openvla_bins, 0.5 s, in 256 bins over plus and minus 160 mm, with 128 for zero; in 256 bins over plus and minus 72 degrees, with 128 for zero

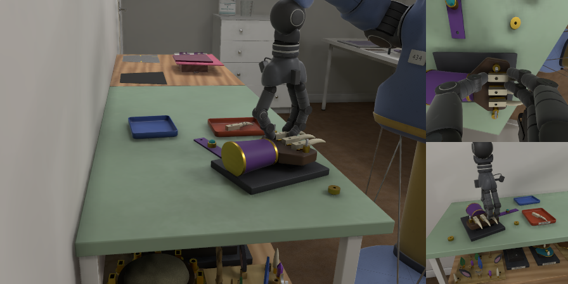R 162 -29 1030, 0 93 36, 88 -17 44, 35, tips 0 -29 176, 15 29 177, -15 27 178. Camera 1225, 3 -94 -34

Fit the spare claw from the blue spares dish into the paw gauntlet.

128 128 128 128 128 128 67 128 126 128 128 130 128 128 130 128
